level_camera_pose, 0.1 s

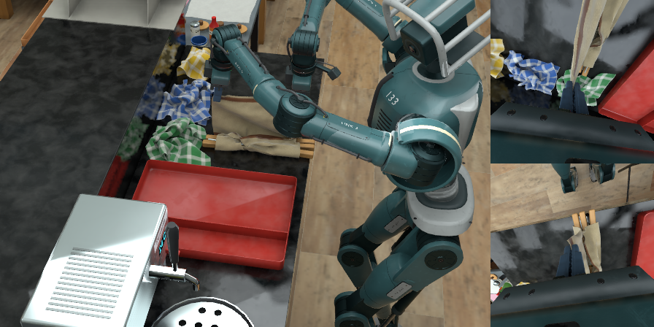R 164 1206 1586, 2 99 13, -14 14 -98, 2. L -63 1201 1602, -13 98 14, -6 13 -99, 2. Base. Camera 1359, 1 67 74, 100 -1 0
R541801646502599513486514402002 L484800650487598514494513401002 B500500500

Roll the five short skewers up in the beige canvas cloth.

R541801647502599514486514402003 L484800651487598514494514401003 B500503500
